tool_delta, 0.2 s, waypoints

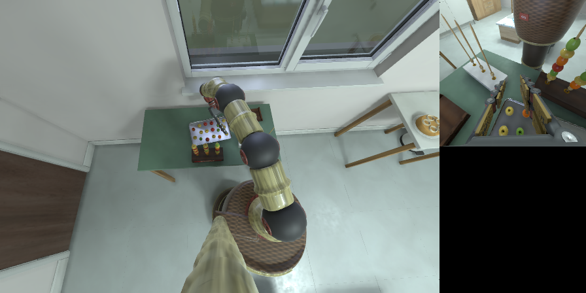R 55 929 478, 48 62 -62, -80 1 -60, 37. Base. Camera 1082, 0 93 36, 100 0 0

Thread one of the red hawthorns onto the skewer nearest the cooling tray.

R489519491487487511502 B500500500
